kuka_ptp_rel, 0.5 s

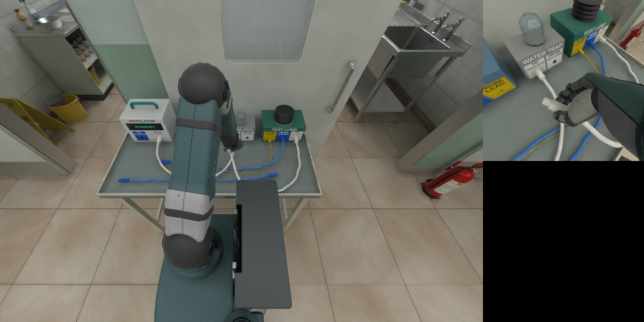R joints 100 41 117 -4 66, 9 -515 131, 52 -21 -83, -81 -43 -40, 16, tips 14 33 124, 25 62 126, 7 64 125. Torso joints 763. Base. Head -90 54. Camera -60 100 885, 0 -58 -81, -100 0 0

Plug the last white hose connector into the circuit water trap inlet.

PTP_REL {A1 6.01, A2 7.73, A3 -15.81, A4 13.75, A5 13.01}
GRIP(0.6)
SET_thumb({thumb_x 1.3, thumb_y 6.5, thumb_z -3.5})
SET_index({index_x -0.2, index_y -2.2, index_z -1.1})
SET_middle({middle_x -0.1, middle_y -3.3, middle_z -1.7})
